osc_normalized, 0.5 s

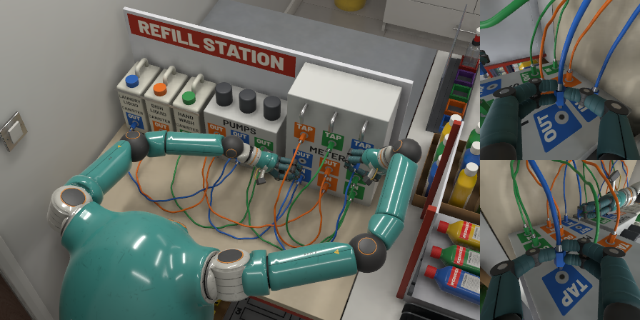R 561 -393 250, 19 58 -79, -3 81 58, 8, tips 0 -14 129, 12 9 131, -12 12 131. L 563 -221 127, 23 -85 -48, 8 51 -86, 7, tips 0 13 130, 12 -10 131, -12 -12 131. Base. Camera -554 -588 1623, 57 29 -77, 42 -91 -3

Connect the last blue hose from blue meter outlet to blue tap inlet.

[0.187, 0.024, 0.009, 0.001, 0.007, 0.007, 1.00, 0.000, 0.000, 0.000, 0.000, 0.000, 0.000, 0.000, 0.000, 0.000, 0.186, 0.027, 0.005, 0.014, 0.046, -0.050, 1.00, 0.000, 0.000, 0.000, 0.000, 0.000, 0.000, 0.000, 0.000, 0.000, 0.000, 0.000, 0.000]
